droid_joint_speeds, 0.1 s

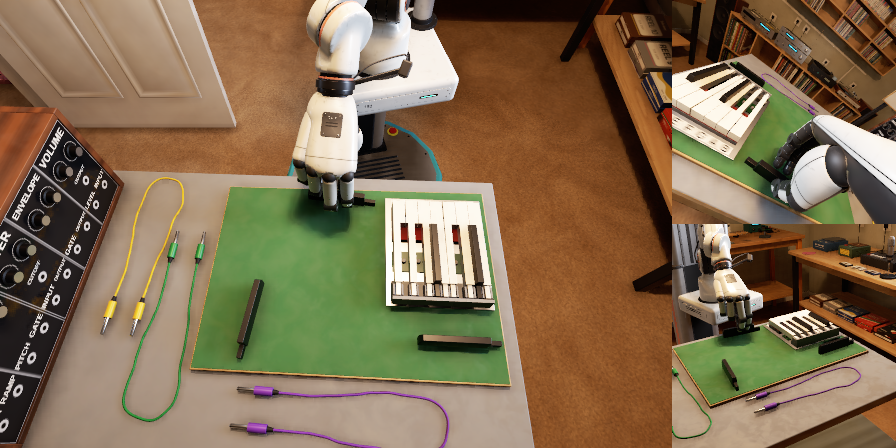R joints 29 -9 139 21 14 -35, 481 -183 909, 2 -2 -100, 94 -33 3, 16, tips 21 48 177, 34 85 178, 9 85 178, -14 57 94, -30 55 85. Torso joints 455. Camera 894 -259 1545, -47 7 -88, 20 98 -3

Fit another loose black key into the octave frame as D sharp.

[0.00, 0.00, 0.00, 0.00, 0.00, 0.00, 0.90, 0.000, 0.031, 0.000, 0.001, -0.029, -0.007, 0.000, -0.025, 0.000, 0.000, 0.000, 0.000, 0.000, 0.000, 0.000, 0.000]
